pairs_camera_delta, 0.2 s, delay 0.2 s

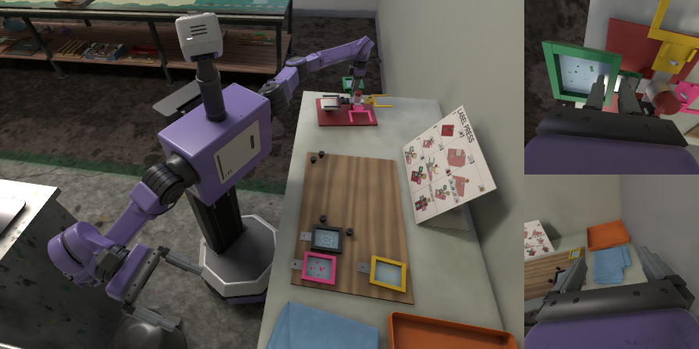R -146 225 544, 90 44 4, -33 72 -61, 94. L 467 -442 1485, 5 63 77, -6 77 -63, 27. Base. Camera 986, -5 -63 -77

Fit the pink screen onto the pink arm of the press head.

L: position x=+0 y=+0 z=+0 rotation rx=+0.1 ry=+0.0 rz=+0.0 | base forward=+0 left=+0 turn_left=+0.0
